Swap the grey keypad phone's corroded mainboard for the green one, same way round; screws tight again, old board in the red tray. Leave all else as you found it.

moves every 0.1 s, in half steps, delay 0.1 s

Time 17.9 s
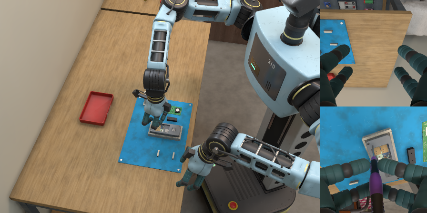C552 R495764438502600498548501588007t519489609i519512609m481508608r481492608e509692512 L518742375465594506483500401065t519541631i519459631m481459631r481541631e607689339

Rt500505501i500495501m500497501r500503501
Rt500505500i500495500
Rt500505500i500495500m500497500r500503500
Rt500504500i500495500
R498498504t500501499i500499499m500497498r500503498
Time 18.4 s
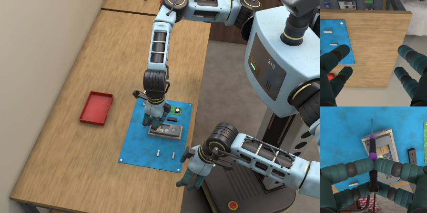C552 R495765438502600498548501588000t519494609i519507609m481506610r481494610e509692512 L518742375465594506483500401065t519541631i519459631m481459631r481541631e607689339

R495500507t500501499i500499499
R491500509m500496498r500504498
R487500509i500498499
R485498509
R483498512m500497498r500503498
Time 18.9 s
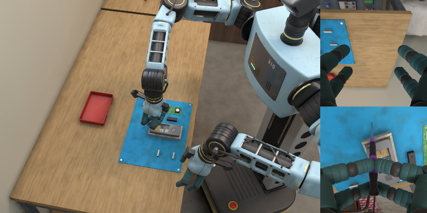C552 R493765439502600498548501588000t519494609i519507609m481506610r481494610e509693513 L518742375465594506483500401065t519541631i519459631m481459631r481541631e607689339

R483498512
R485500511m500498498r500502498
R487500509
R489498509
R493498507
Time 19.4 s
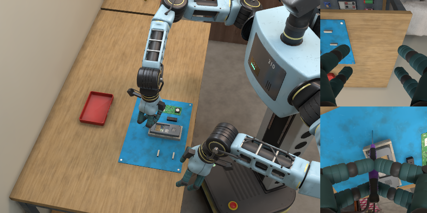C552 R489765441502600498548501588000t519494609i519507609m481506610r481494610e509693514 L518742375465594506483500401065t519541631i519459631m481459631r481541631e607689339

hold
hold
hold
R500500502500502500500m500498498r500502498
R500498500500506500500
R498498496500516502500
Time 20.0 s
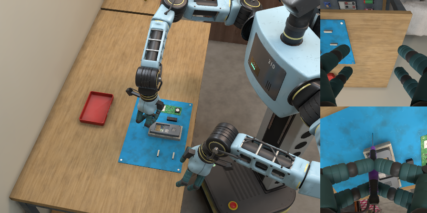C552 R489765441502600498549501587000t519494609i519507609m481506610r481494610e509693514 L518742375465594506483500401065t519541631i519459631m481459631r481541631e607689339

R495498494502528502500
R493500491502542502500
R491500489502554500500
R489500487500562500500
R487498487500568502500m500499499r500501499
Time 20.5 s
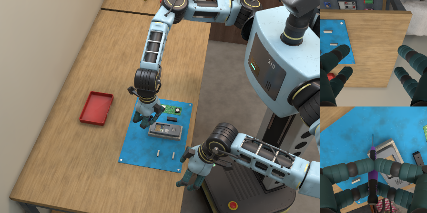C552 R487765439501600499572500570000t519494609i519507609m481506610r481494610e509693511 L518742375465594506483500401065t519541631i519459631m481459631r481541631e607689339

R483498489500572502500
R479498490502576502500
R477498492502582500500
R475498494502586500500
R474498496500588500500
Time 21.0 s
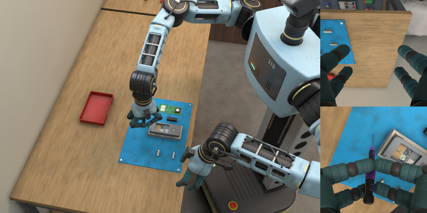C552 R483765436501600499597500523000t519494609i519507609m481507610r481493610e510693507 L518742375465594506483500401065t519541631i519459631m481459631r481541631e607689339

R474498500500590502500
R472500504500590502500
R475500508502590500500e505496484
R475498512502590500500
R475498514500590500500
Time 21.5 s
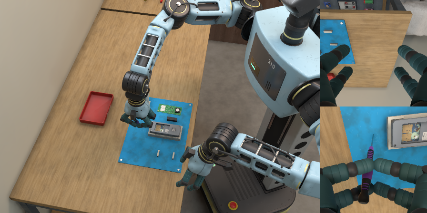C552 R477765437500600500592500461000t519494609i519507609m481507610r481493610e510693504 L518742375465594506483500401065t519541631i519459631m481459631r481541631e607689339

R476498518500592500500
R478500524500592498500
R480500526500592496500
R482500528500588496500
R486500527497580494500
